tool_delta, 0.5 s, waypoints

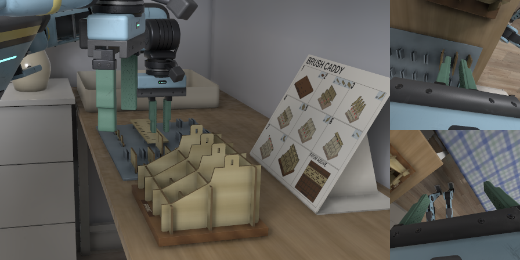R -93 158 733, 0 100 1, -10 1 -99, 110. L -74 320 1313, 0 100 0, -97 0 -26, 18. Base. Camera 1200, 0 24 97, 100 -2 0

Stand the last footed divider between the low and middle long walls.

R500500500500500500500 L369470516499499499500 B500500500
